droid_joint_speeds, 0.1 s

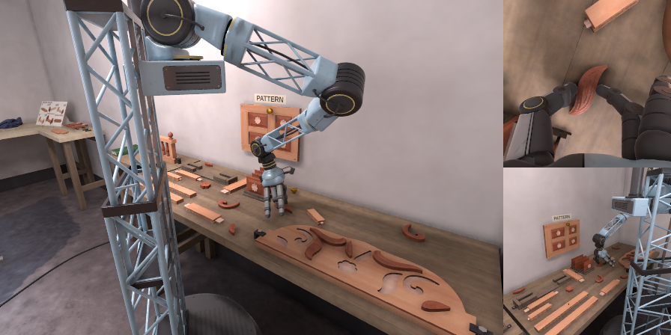R joints 18 109 43 114 39 -79 63, 444 189 7, 28 -21 -94, -55 -83 2, 33, tips 0 -30 176, 30 119 162, 0 26 178, -30 123 159. Torso joints 871. Camera 85 -830 584, 20 92 -35, 98 -22 -2

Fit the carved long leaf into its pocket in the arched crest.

[0.02, -0.10, 0.06, 0.15, 0.07, -0.07, 0.01, 0.89, 0.000, 0.000, 0.000, 0.000, -0.006, 0.014, 0.000, 0.000, 0.000, 0.000, 0.000, 0.000, 0.001]
